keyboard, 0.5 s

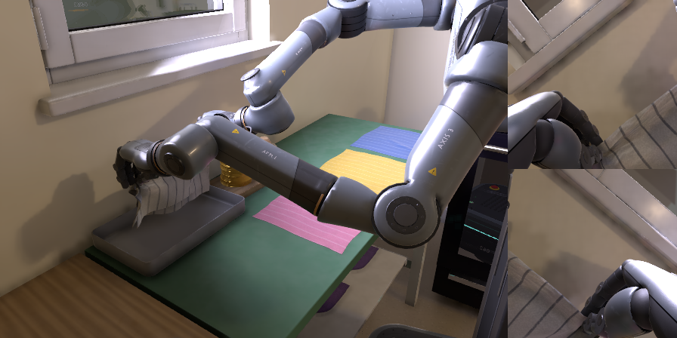R -132 385 923, -42 86 29, -71 -51 48, 0, tips 16 44 124, 24 55 125, 6 56 125, -13 47 121. L -248 385 772, -38 86 33, 66 50 -55, 0, tips 17 -45 122, 24 -58 124, 6 -54 125, -13 -50 121. Base. Camera 1344, -1 43 90, 100 3 0

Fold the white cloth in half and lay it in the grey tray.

R> a54 f18 w44 i2 j3 L> a53 f18 w45 i2 j3
